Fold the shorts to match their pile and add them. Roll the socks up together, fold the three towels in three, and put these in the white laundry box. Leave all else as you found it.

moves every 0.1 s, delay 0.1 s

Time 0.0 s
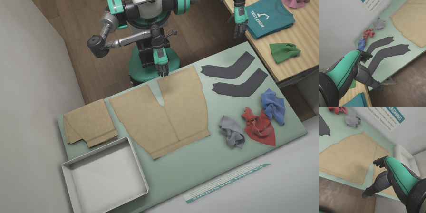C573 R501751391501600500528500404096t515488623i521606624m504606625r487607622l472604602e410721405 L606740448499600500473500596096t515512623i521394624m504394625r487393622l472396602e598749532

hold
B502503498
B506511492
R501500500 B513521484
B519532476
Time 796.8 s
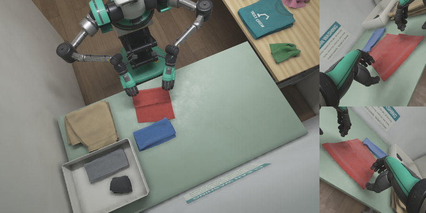C573 R454774363508599486547484413048t515516624i521578625m504579626r487579622l473581610e355744410 L504773371498599484515516598047t515484624i521422625m504422625r487421622l472419609e561728471

R502500505 L502500505 B504495500
R503500506e501497499 L503500506 B505495500
R504500508 L505500507 B505493500
R504499509 L504499509 B506493500
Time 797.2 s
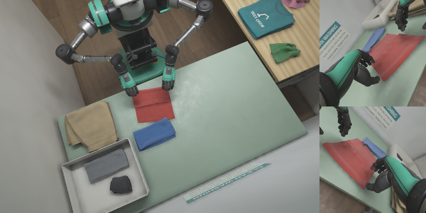C573 R454774362508599486548484413048t515516624i521578625m504579626r487579622l473581610e354743408 L504774371498599484515516598047t515484624i521422625m504422625r487421622l472419609e561729471

R505500510 L505500510 B507492500
R505500510 L505499511 B508491500
R507500511 L507500511 B508490500
R506500512 L506499512 B509489500
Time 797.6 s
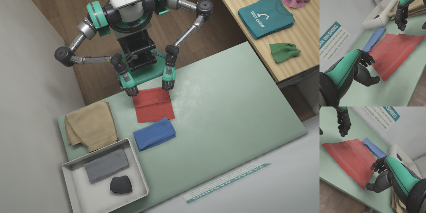C573 R454774362508599486548484413048t515516624i521578625m504579626r487579622l473581610e354743403 L504774372498599484515516598047t515484624i521422625m504422625r487421622l472419609e561729471

R506499514 L507499514 B509488500
R507500514 L507500514 B510488500
R507500514 L507500514 B510488500
R508500515 L508499515 B511487500
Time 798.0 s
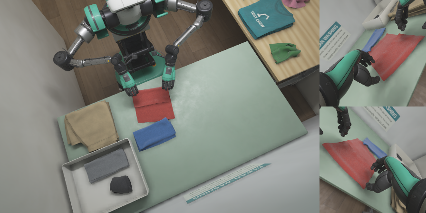C573 R454774363508599486547484413048t515516624i521578625m504579626r487579622l473581610e353744396 L504774372498599484515516598047t515484624i521422625m504422625r487421622l472419609e561729471

R509500516 L508500515e507498517 B511486500
R508500516 L507499516e506497517 B511486500
R507500515 L508500516 B511487500
R508499516 L509500516 B511487500
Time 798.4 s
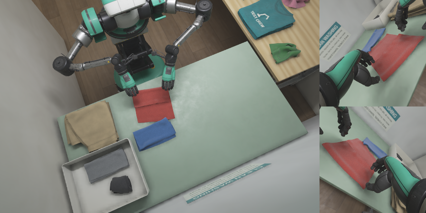C573 R454774363508599486547484413048t515516624i521578625m504579626r487579622l473581610e353745388 L503773371498599484516516597047t515484624i521422625m504422625r487421622l472419609e561729471

R509499516 L509500516 B512486500
R509500516 L508500516 B512486500
R507500515e510498494 L507500515 B511487500
R507500515 L507500515 B510487500
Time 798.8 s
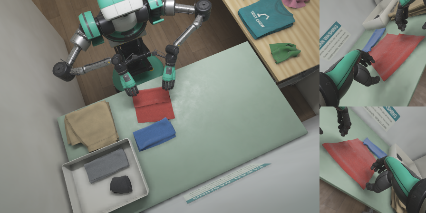C573 R454774363508599486547484413048t515516624i521578625m504579626r487579622l473581610e354745379 L504774371498599484515516597047t515484624i521422625m504422625r487421622l472419609e559730472

R508499516 L508499515 B510487500
R507499514 L507499514 B510488500
R506500512 L507500513 B510489500
R507500512 L507500513 B510489500
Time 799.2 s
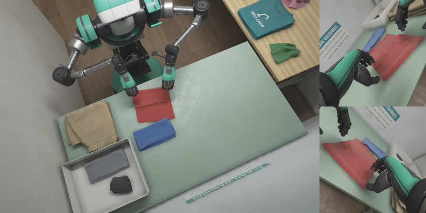C573 R454774363508599486547484413048t515516624i521578625m504579626r487579622l473581610e355745371 L503774372498599484515516597047t515484624i521422625m504422625r487421622l472419609e558731473

R507499513 L506500512 B509489500
R505499512 L505500511 B508490500
R504499510 L504499510 B507491500
R504500509 L505499509 B506493500
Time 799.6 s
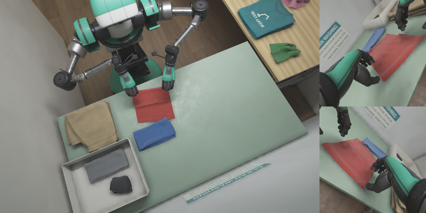C573 R454774363508599486547484413048t515516624i521578625m504579626r487579622l473581610e357746365 L503774371497599484515516598047t515484624i521422625m504422625r487421622l472419609e556732474

R505500508 L505500508 B505494500
R504500507 L504500507 B505494500
R503500505 L503499506 B504495500
R501500503 L501499504 B503496500
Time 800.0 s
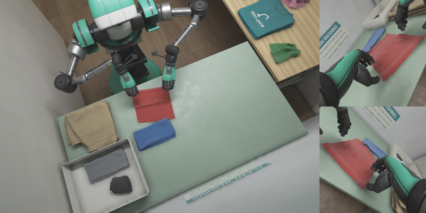C573 R454774363508599486547484413048t515516624i521578625m504579626r487579622l473581610e359746360 L504774371497599484515516597047t515484624i521422625m504422625r487421622l472419609e554733475

R501499503 L501499503
hold
hold
hold
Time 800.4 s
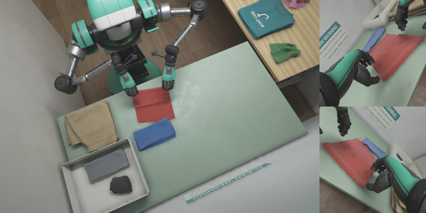C573 R454774363508599486547484413048t515516624i521578625m504579626r487579622l473581610e359746359 L504773372497599484515516598047t515484624i521422625m504422625r487421622l472419609e553733476

R500500500
hold
hold
hold
R500509503500501500500t500501500i500499500m500498499r500496500l500496500 L497509503499499500500t500499500i500501500m500501500r500505500l500505500
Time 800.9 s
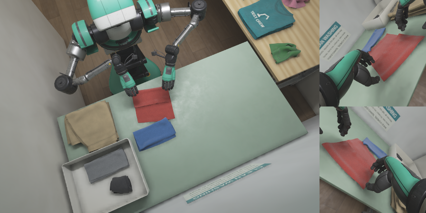C573 R454774363508599486547484413048t515516624i521578625m504579626r487579622l473581610e359746359 L504773372497599484515516598047t515484624i521422625m504422625r487421622l472419609e553733476

R500518505499502500500t501510499i500495500m500497499 L495519506t501490499i500505500m500503500
R500523505499502499500t500503500i500498500m500497500r500498500l500500499 L494524507499498500500t500497500i500502500r500502500l501501500
R501522504499502499500t500506500i500497500m500498500r500498500l500499500 L495523505499498500500t500494499i500503499r500501500l501501500
R500522503499502500500t501516496i499491498m500494499r500499500 L496522503499498500500t501483496i500509498m500506498l500501500
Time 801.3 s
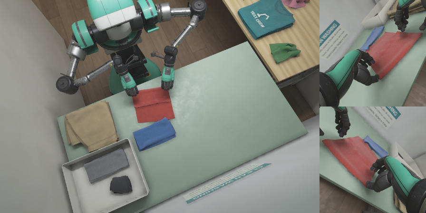C573 R454779364508599485546484413040t515521624i521575625m504577625r487575622l473577610e360749359 L502778373498599484514517598040t516479624i521425625m504424625r487425622l472423609e553735477

R500521502499502500500t500501500i500497500m500497500r500497500l500497500 L497521502499498501500t500498500i500501500m500501500r500502500l500503500
R500520501499501499500t500502500i500498500r500498500 L498521502499499501500t500493499i500504500m500503499
R500518501498500499500t499493502m500499501r500497500e499505502 L499518501498500500500t499507502i500497501m500499501r500503500l500503500
R500511500498500499500t500499500m500499500l500498500 L500511499498500500500t500499500i500501500m500501500
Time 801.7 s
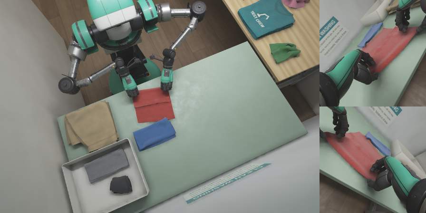C573 R454788365508598484543482412028t516528623i521570625m504572625r487573622l473576609e360754360 L501788374498598482511518598028t516471623i521429625m504427625r487426622l473424609e553737477

R500504499498500499500t500506499i500497500m500498500r500494500l500493500 L500504499498500500500t500504502i500500501m500501501r500502500
R501501498498500499500t500501500i500501500m500499500r500497500l500495500 L500500498498500500500t500500501m500501500r500504500l500504500
R501500498498500499500t501510498i500496499m500497499r500496500l500495500 L500500498498500500500t501488497i500507499m500503499r500504500l500505500
R501500499498500499500t502520494i500489497m500493498r500497500l500497500 L500500498497500501500t502474491i499514496m500508498r500505500l500505500
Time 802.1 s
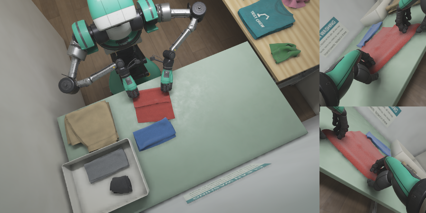C573 R454792364509598481543479412026t515529623i521569625m504571625r487568622l473570609e360754360 L501792374498598479512521597029t515474624i521430626m504428625r487430622l472428609e553738477

R501500499498500499500t503529488i499484495m500491497 L499500499497500501500t503470488i499517495m500510498
R501500499497500499500t502524490i499486496m500491498r500497500l500498500 L499499499497500500500m500508498r500503500l500503500
R500500499497500499500i500489497m500494499r500497500l500497500 L500500499497500500500t502484493i500511497m500506499r500503500l500503500
R500500499497500498500i500488497m500495499r500497500l500496500 L500500498496500501500t502485493r500504500l500504500
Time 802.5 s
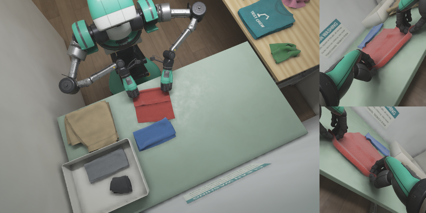C573 R455792364511597478543475413001t517546618i520561623m504562623r487565622l473567609e360755360 L501792373497597475512525596003t516455619i520438623m504437623r487435622l472433609e553739478

R500500498497500498500t502515493i500486496m501494499r500496500l500496500 L500500498497500501500t502485493i500513496m500505499
R501500498r500496500l500496500 L500499498498500500500i500513496r500503500l500503500
R501500498t501516492i499486495m500494498l500497500 L500499498t502483492i500514496m500506498r500503500
R501500498499500500500m500493498r500497500l500497500 L499499498499500500500t502481491i499515495l500502500
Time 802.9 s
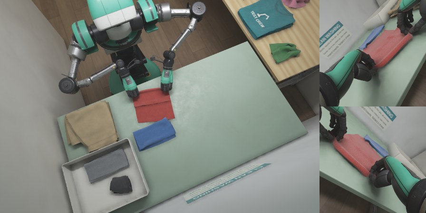C573 R455792363513596474542471414000t517546619i521561624m504561624r487560622l473562609e359755361 L501792372496596471511529595002t517455620i521438624m504438624r487439622l472437609e553739479

R501499498t501517492i499485495 L500500498t502480490i499516495m501506498
R501499499501500500500t502518491i500484495 L500500499501500500500t502479489i499517494m501507498r500501500l500502500
R501499499502500501500t502519490m500492497r500499500l500499500 L500499499502500500500t502479489i499518494r500501500
R500500499503500502500t502521490i499483494r500498500l500499500 L499498499503500499500t502478488m500508497r500502500l500502500
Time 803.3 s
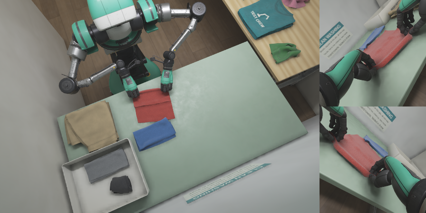C573 R455791362513596474542471414000t517546620i521560624m504560625r487557622l473559609e360755361 L501792371496596471511529595001t517455621i521438625m504439624r487441622l472439609e553740478

R500499499504500502500m500492497l500498500 L500499499504500499500i499518493
R500499498504500502500t501521489i498482493m501492497 L500499498504500499500t502477488
R501499498504500502500t502522489m501491497r500498500l500498500 L500499498505500500500r500501500
R501499498504501502500t502522488i499481493m501491496 L500498499505500499500i499519493m500508497l500501500
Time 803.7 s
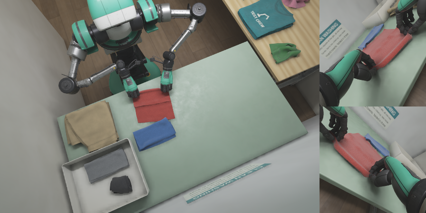C573 R455791362510597478543476413000t517546621i521560625m503559625r487556622l473557609e360754360 L501791371497597476512524596001t517455621i521439625m504440624r487443622l472441609e553739476

R501498499504501502500 L500498499504500499500
R500499499t502523488i499480493m501490496r500499500l500499500
Ri498480492 L500500499501500500500t503476488m501508497r500501500
Rr500499500l500499500
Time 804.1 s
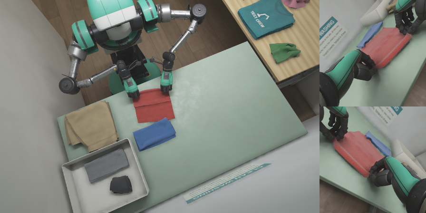C573 R456791362508598483543481412000t518546621i522560626m504559625r487554622l473556609e361754360 L501791371498598481512519597001t516455621i520439625m503440624r487444622l472442609e554738473

Rt502524487i499480492m501490496r500499500l500499500 Lt503476487i500520492l500501500
Rl500499500 Lt503475487m500509496r500501500
Rr500499500
Rt501525486m500489495l500499500
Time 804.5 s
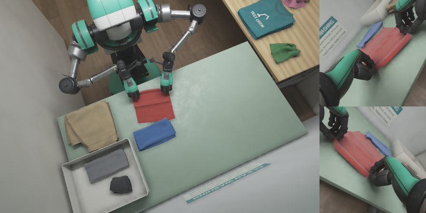C573 R456791361508598483543481412000t518546621i522559626m504558626r487553622l473555609e361754360 L501791370498598482512519598001t516455621i519438625m504440625r487445622l472443609e554738473

hold
hold
R500501500r500499500
Ri497480491
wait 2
R500495499501499500500i496480492 L500495499501500500500
R500491498 L500490498
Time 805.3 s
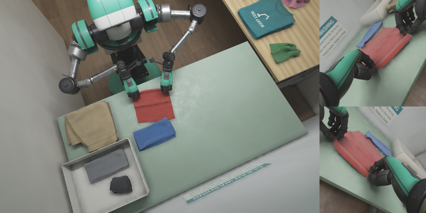C573 R456791361508598483543481412000t519546621i524559626m504556625r487551622l473554609e361754360 L501791370498598482512519598000t516455622i519438625m503440625r487445622l472443609e554738473

R500488497501499501500 L500488497502500500500e500492495
R501488498502499501500t501526486i497479491l500499500 L500488497
R501488497 L501488497502500500500
R500489498501499501500m501491496 L501489498
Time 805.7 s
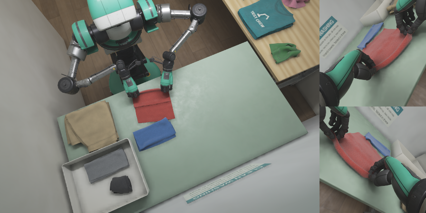C573 R456787361507599485544484412000t519546622i524559626m504556625r487551622l473554609e360752360 L501787369498599484512517598000t516455622i518438625m503440625r487445622l472443609e554736471

R500492498i493480492r500499500e499493498 L501493498
R500497500500499500500 L500497499
Ri494479491l500499500
Rt501526486
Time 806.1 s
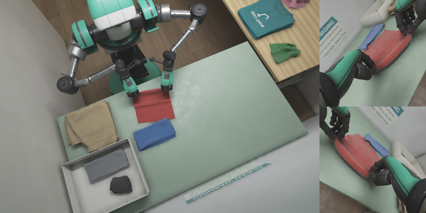C573 R456784360507599486545485412000t519547622i522560626m504553624r487551622l473553609e360750359 L501784369498599485512515598000t516455622i518438625m503440625r487445622l472443609e554735470

hold
hold
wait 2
Ri501476490
R500496498501500500500 L501497498501500499500
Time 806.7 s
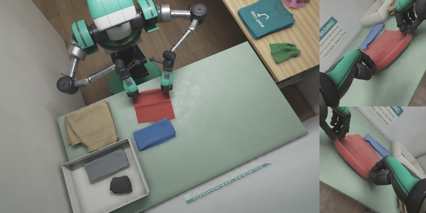C573 R456784360507599486546485412000t518548622i519561626m503554624r487550622l473552609e360750359 L501784369498599485512515598000t516455622i518438625m503440625r487445622l472443609e554735470

R501490493502500501500 L502490494502500499500
R502486489503500502500 L502485490503500499500
R502484488503500502500 L502484488503500500500
R502484488503500501500 L502485487503500500500
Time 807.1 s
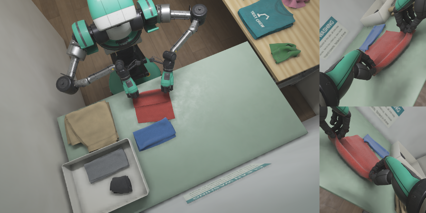C573 R456780357505599489546488412000t518548622i517561626m503553624r487550622l473552609e360748359 L502780366499599488512512599000t516455622i518438625m503440625r487445622l472443609e553733468

R502484487502500501500 L502485487503500499500
R502485487503500502500i502476490 L502485487504500499500
R503485486503500502500 L502484486504500499500
R503484485503500502500 L503484485503500500500
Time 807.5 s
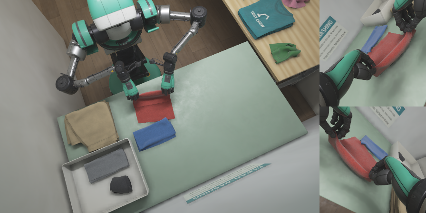C573 R457774353504600493546492412000t519548622i518561627m503553624r487550622l473552609e361746358 L502774361499600492512508599001t516455622i518438625m503440625r487445622l472443609e552731461

R503485485503500502500 L503485484503500500500
R503486486503500501500 L503486484503500499500e494489482
R503489485503501501500e504492498 L502490484504500499500
R502494485503500501500 L502494485504500499500
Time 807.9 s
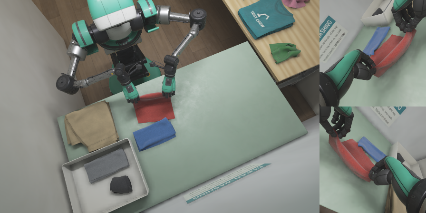C573 R459768346501600498547498412000t519548622i519561627m503554624r487550622l473552609e364743357 L504768354500600498512502599001t516455622i518438625m503440625r487445622l472443609e551727454

R502499485503500502500 L502500485503500500500
R502505486 L502504485502500500500
R503508486502499501500 L503508486502501500500
R503510484503499501500 L503509485503501499500t504475486
